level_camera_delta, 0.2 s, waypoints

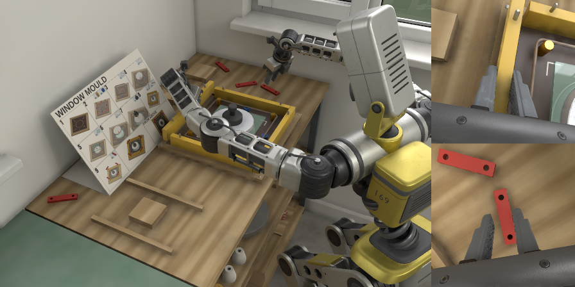R 198 941 1509, -23 94 26, 75 0 66, 25. L -93 924 1351, 30 77 57, 89 0 -46, 18. Base. Camera 1773, -1 64 77, 100 2 0

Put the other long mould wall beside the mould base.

R501499500 L500502499499500499483 B500500500
